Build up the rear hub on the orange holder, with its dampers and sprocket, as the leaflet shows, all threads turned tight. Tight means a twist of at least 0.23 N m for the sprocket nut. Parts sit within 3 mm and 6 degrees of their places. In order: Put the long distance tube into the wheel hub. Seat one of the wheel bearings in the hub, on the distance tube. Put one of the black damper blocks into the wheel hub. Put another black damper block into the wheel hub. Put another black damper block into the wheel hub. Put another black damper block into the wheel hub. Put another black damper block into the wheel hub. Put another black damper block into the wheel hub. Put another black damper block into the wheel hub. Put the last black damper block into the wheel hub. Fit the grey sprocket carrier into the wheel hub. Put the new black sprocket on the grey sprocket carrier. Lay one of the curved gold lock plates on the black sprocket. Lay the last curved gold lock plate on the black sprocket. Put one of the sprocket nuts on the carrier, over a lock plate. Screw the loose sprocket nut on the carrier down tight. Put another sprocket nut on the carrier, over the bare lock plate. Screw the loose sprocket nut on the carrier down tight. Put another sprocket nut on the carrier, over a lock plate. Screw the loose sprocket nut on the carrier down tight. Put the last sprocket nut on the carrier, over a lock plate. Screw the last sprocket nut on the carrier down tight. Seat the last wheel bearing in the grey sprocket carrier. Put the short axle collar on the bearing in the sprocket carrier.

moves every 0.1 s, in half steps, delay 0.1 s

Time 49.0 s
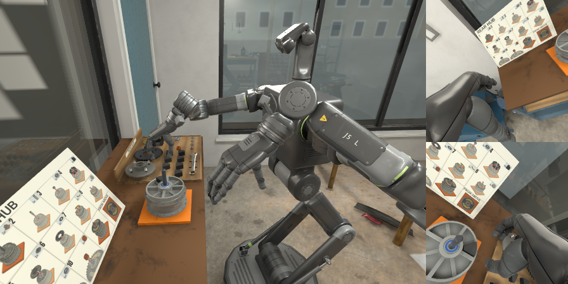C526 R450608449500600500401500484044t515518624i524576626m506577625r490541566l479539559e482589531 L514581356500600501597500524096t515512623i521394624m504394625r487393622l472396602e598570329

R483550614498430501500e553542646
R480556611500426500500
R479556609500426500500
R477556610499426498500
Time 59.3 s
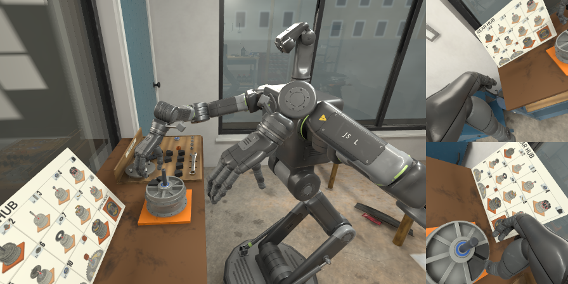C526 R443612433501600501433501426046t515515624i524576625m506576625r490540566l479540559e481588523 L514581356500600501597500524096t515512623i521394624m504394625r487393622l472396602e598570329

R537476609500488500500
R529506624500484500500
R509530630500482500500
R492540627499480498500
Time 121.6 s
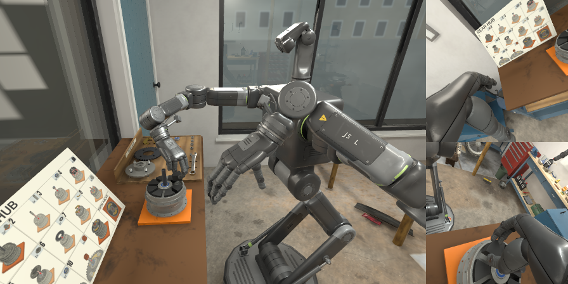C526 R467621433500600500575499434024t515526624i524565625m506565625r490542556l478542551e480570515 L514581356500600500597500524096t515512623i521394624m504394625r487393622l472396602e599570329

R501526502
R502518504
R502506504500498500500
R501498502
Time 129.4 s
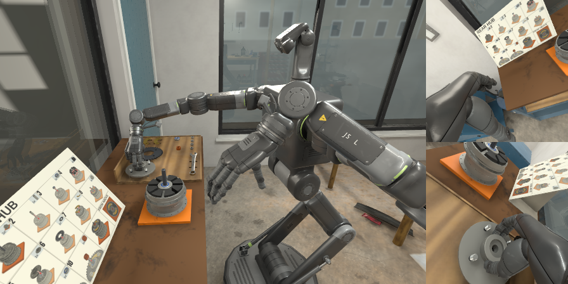C526 R414643486500600501506501400049t516513625i524577625m505578625r490540563l479540556e481582532 L513581356500600500597500524096t515512623i521394624m504394625r487393622l472396602e598570329

R504452498m500474491l500500498
R512422489t504549482i497474493r500500497l500500498
R528404475
R542402459r500501497l500501498e509448540
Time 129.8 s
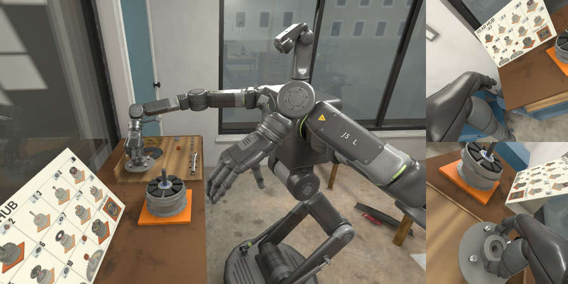C526 R416631484499600501505501400049t515513625i524576625m506577625r490540559l479540554e482576537 L513581356500600500597500524096t515512623i521394624m504394625r487393622l472396602e599570329

R554414446e506446530
R559424439e506452521
R562426435r500501499l500501499e508456516
R562426437e507458510
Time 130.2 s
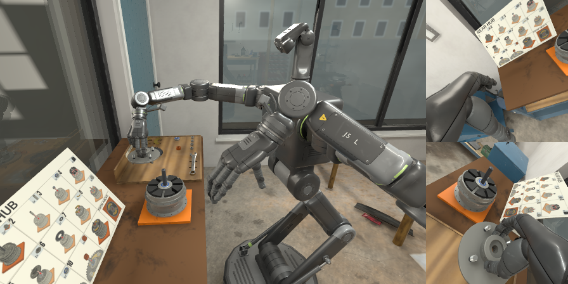C526 R427616472499600501506501400049t515513625i524576625m506577625r490541557l478541552e483566543 L513581356500600500597500524096t515512623i521394624m504394625r487393622l472396602e599570329

R562428435e504458500
R561430434r500501499l500500499e501462488
R562440427e502462481
R560450418e497466468
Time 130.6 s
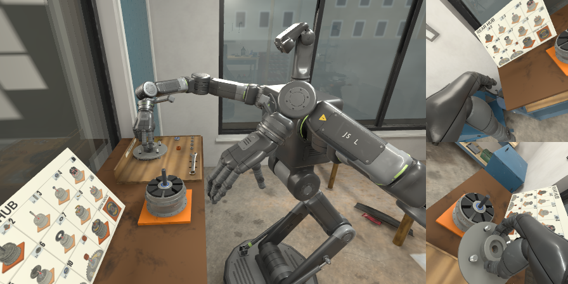C526 R439603458499600501506501400049t515513625i524576625m506577625r490542556l478542551e484558541 L513580356500600500597500524096t515512623i521394624m504394625r487393622l472396602e599569329

R557470413e494474456
R553482406e493478445
R551492405e493484441
R546496410e494488438
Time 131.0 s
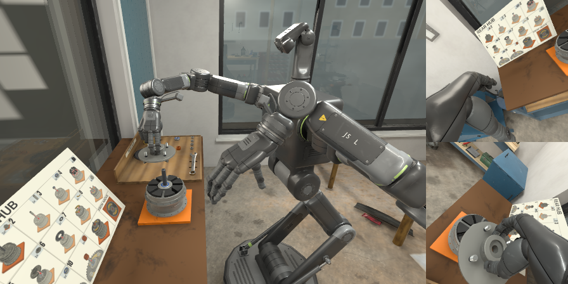C526 R450600439500600501506501400049t515513625i524576625m506578625r490542556l478542551e483554531 L513581356500600500597500524096t515512623i521394624m504394625r487393622l472396602e598570329

R538494425e497488445
R528494448e501488462
R516496474
R507492492
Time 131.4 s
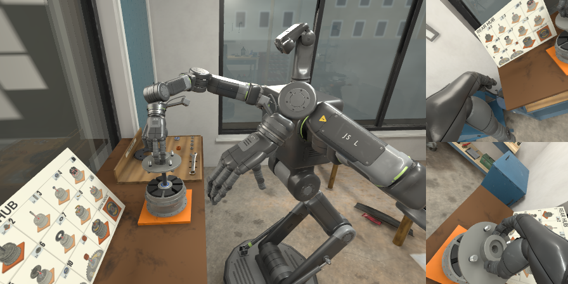C526 R456600427499600501506501400049t515513625i524576625m506578625r490542556l478542551e482552522 L514581356500600501597500524096t515512623i521394624m504394625r487393622l472396602e598570329

hold
hold
hold
R504506503
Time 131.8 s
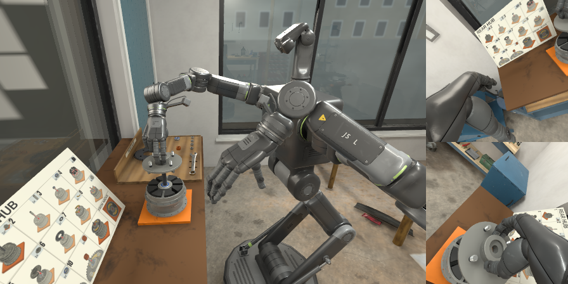C526 R456600427500600500506500400049t515513625i524576625m506578625r490542556l478542551e482552522 L513581356500600500597500524096t515512623i521394624m504394625r487393622l472396602e598570329

R505518502
R504536503500502500500
R501548502
R502556504
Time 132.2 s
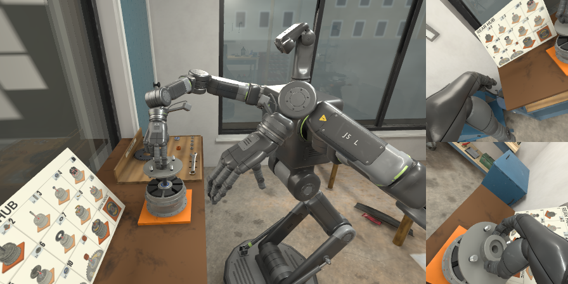C526 R456607427500600500505500400049t515513625i524576625m506578625r490542556l478542551e481555522 L514581356500600500597500524096t515512623i521394624m504394625r487393622l472396602e598570329

R504556503e496524502
R504542503e497516499
R502528504e498510496
R501510502
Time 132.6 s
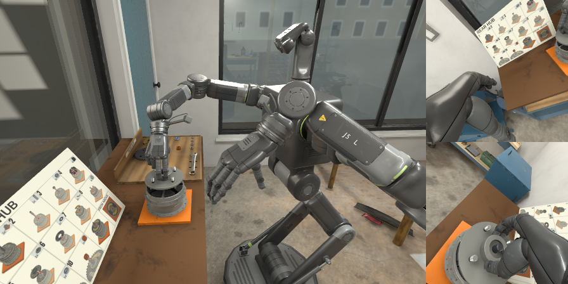C526 R456617427500600500505500400049t515513625i524576625m506578625r490542556l478542551e481560522 L513581356500600501597500524096t515512623i521394624m504394625r487393622l472396602e598570329

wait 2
R502494504
hold
R502496504
R504496503501502502500
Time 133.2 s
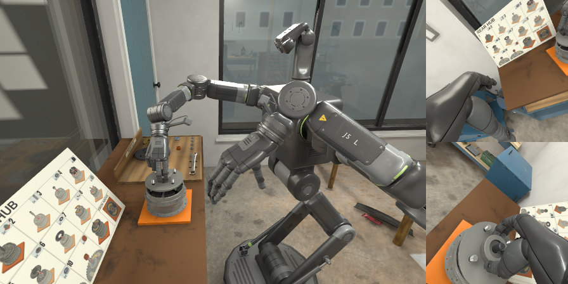C526 R456618427500600500505501400049t515513625i524576625m506578625r490542556l478542551e481560522 L514581356500600500597500524096t515512623i521394624m504394625r487393622l472396602e598570329

R504500503
R503502501
R501504502
R501504502
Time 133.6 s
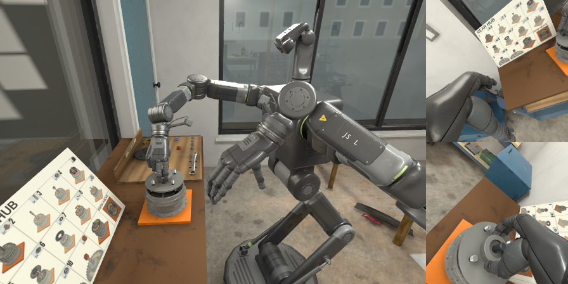C526 R456619427499600501504501400049t515513625i524576625m506578625r490542556l478542551e481560522 L514581356500600500597500524096t515512623i521394624m504394625r487393622l472396602e598570329

R502504504
R502504504
R502504504
R501502502
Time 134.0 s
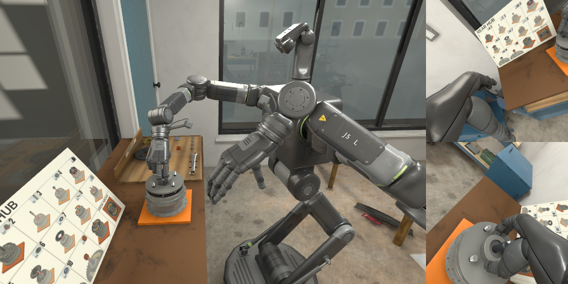C526 R456621427499600501504501400049t515513625i524576625m506578625r490542556l478542551e480561522 L513581356500600500597500524096t515512623i521394624m504394625r487393622l472396602e598570329

R502502504
R502500504
hold
hold
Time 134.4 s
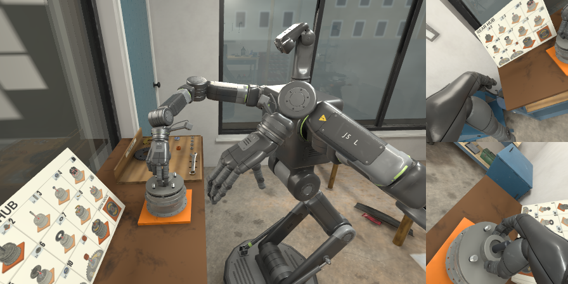C526 R456622427499600501504501400049t515513625i524576625m506578625r490542556l478542551e480562522 L514581356500600500597500524096t515512623i521394624m504394625r487393622l472396602e598570329

R501500502t501526495i498486498m500487497
Rt501500500i500499500m500499500
Rt500499500i500501500m500501500
R502500504t500499500i500502500m500502500
Rt500499500i500502500m500502500
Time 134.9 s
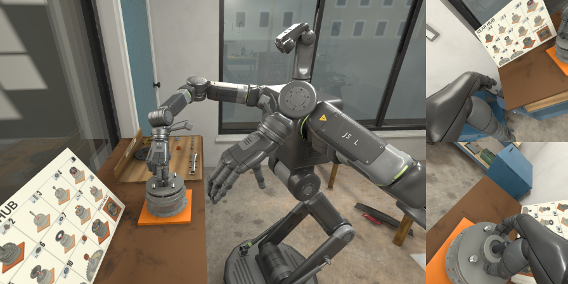C526 R456622427499600501504501400055t515510625i524578626m506580626r490542556l478542551e480562522 L514581356500600500597500524096t515512623i521394624m504394625r487393622l472396602e598570329

Rt500499500i500502500m500502500
Rt500497500i500505500m500505500r500500503l501499503
Rt500500499i500504500m500504500r500499504l500499503
Rt500502500i500501500m500501500r500497504l501498506
Rt500503500m500498500r500499505l500499504
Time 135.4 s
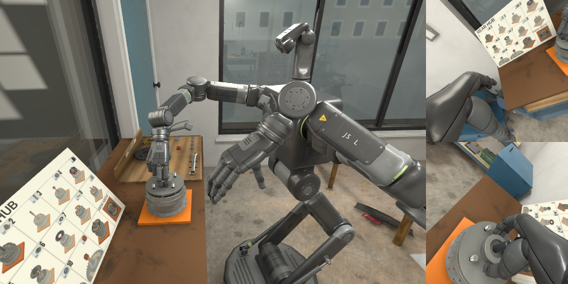C526 R456622427499600501504501400060t515509624i524583626m506584626r490541560l478540554e480562522 L514581356500600500597500524096t515512623i521394624m504394625r487393622l472396602e598570329

Rt500503500m500497500r500499504l500500502
R501496502r500501503l500500502
R503482501r500500502
R503460501t500502500r500500502
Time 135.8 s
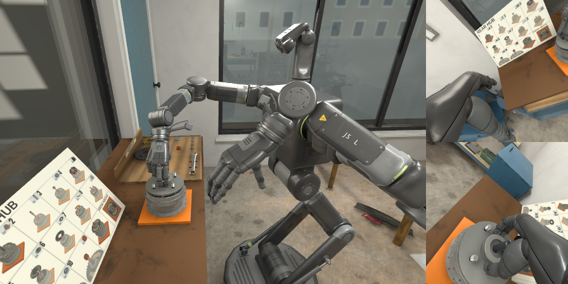C526 R456622427499600501504501400056t515511624i524582626m506581626r490541564l478539558e480562522 L514581356500600500597500524096t515512623i521394624m504394625r487393622l472396602e598570329

R501428502l501500501e507460501
R502410504l501500501
R502416504
R502440504
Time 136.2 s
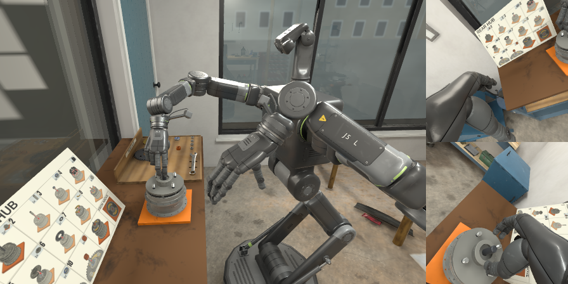C526 R456607427499600501504501400055t515512624i524582626m506581626r490540566l479539559e482554522 L514581356500600501597500524096t515512623i521394624m504394625r487393622l472396602e598570329

R501470502
R501488502
hold
hold
hold
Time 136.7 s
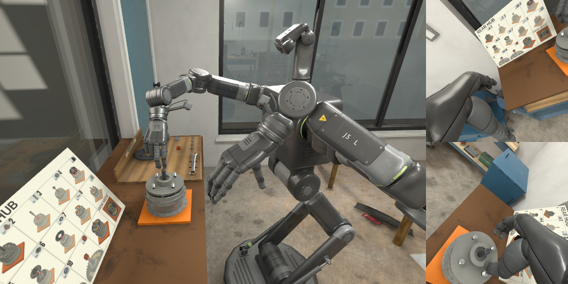C526 R456603427499600501504501400055t515512624i524582626m506581626r490540566l479539559e482553522 L514581356500600500597500524096t515512623i521394624m504394625r487393622l472396602e598570329

Rt500499500i499501500m500499499
Rt500494501i498507501m500489495
Rt500485501i495516501m499473481
Rt500480499i494520498m500468463
Rt500483498i493515497m501476461
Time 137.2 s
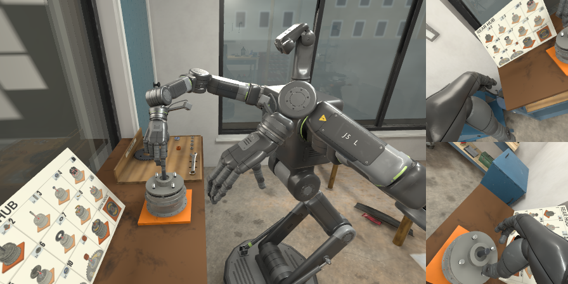C526 R456603427499600501504501400063t515498625i519599626m505553604r490540566l479539559e482553522 L514581356500600500597500524096t515512623i521394624m504394625r487393622l472396602e598570329

Rt500490498m501490474
hold
Rm500499494
Rm500500496
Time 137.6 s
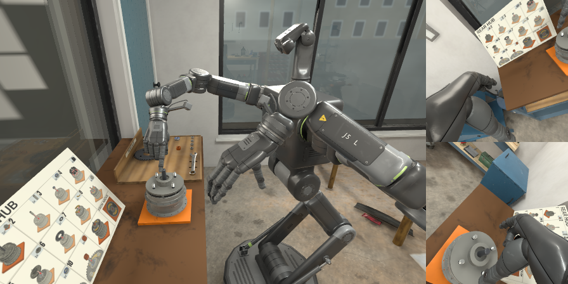C526 R456603427499600501504501400072t515488623i515606623m506543577r490540566l479539559e482553522 L514581356500600500597500524096t515512623i521394624m504394625r487393622l472396602e598570329

hold
Li498500500m500512501r500507501l500501501
Li496500500m500543488r500533498l502518507
Li495500500m501558464r502561474l505549500
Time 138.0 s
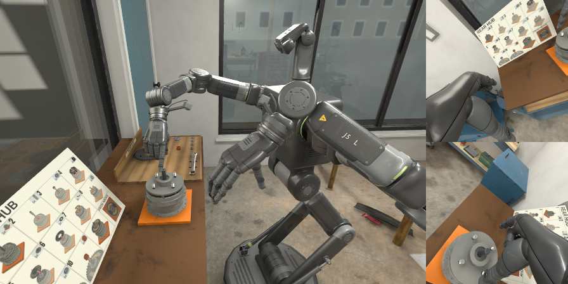C526 R456603427499600501504501400072t515488623i515606623m506543575r490540566l479539559e482553522 L514581356500600500597500524093t515512623i519394624m504413624r487406623l472401605e598570329

Lm502542455r502553453l507562474
Li498500500m502518467r504528453l505542452
Ll503514463
Lm500502493l500498483
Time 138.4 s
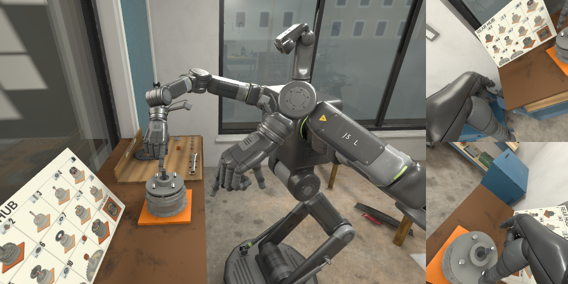C526 R456603427499600501504501400072t515488623i515606623m506543575r490540566l479539559e482553522 L514581356500600500597500524072t515512623i515395624m506456579r490460571l478462566e598570329

Ll500499495
Lm500500497r500500498l500499497 B500498497
Lr500499496l501500498 B501493485
B503485468
